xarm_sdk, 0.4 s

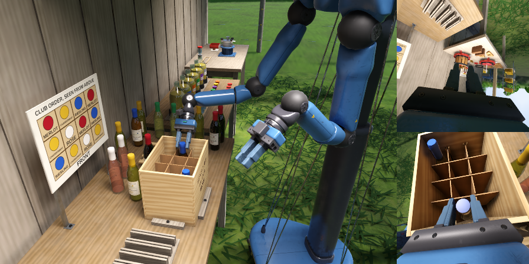R 613 -72 239, 20 67 -71, 96 -29 0, 35. L 444 391 453, 71 34 -62, -43 90 0, 20. Base. Camera 623 1078 922, -6 -88 -47, -100 8 -2
right.set_servo_cartesian([612.7, -72.1, 238.8, -179.9, -44.5, 73.1])
right.set_gripper_position(321)
left.set_servo_cartesian([443.7, 391.0, 453.0, -179.5, 51.4, -153.9])
left.set_gripper_position(181)
base.move(0.0, 0.0, 0.0)

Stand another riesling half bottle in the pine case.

right.set_servo_cartesian([612.3, -72.0, 254.9, -180.0, -44.5, 73.2])
left.set_servo_cartesian([443.4, 391.0, 453.4, -179.5, 51.5, -153.9])
base.move(-0.1, -0.2, 0.0)
